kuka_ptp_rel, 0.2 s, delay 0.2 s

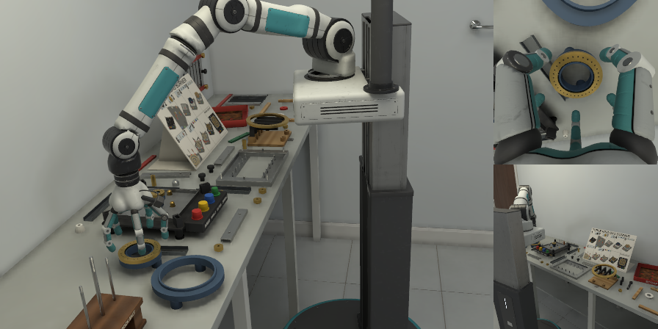R joints -38 64 71 0 44 32, 572 401 82, 0 0 -100, 99 11 0, 121, tips 0 -68 147, 65 -21 147, 40 55 147, -40 55 147, -65 -21 147. Torso joints 869. Base. Camera 146 1563 735, 11 -92 -37, -99 -8 -8

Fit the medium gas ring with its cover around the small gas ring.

PTP_REL {A1 -0.05, A2 0.17, A3 -0.27, A4 -0.22, A5 0.24, A6 0.25}
GRIP(121.0)
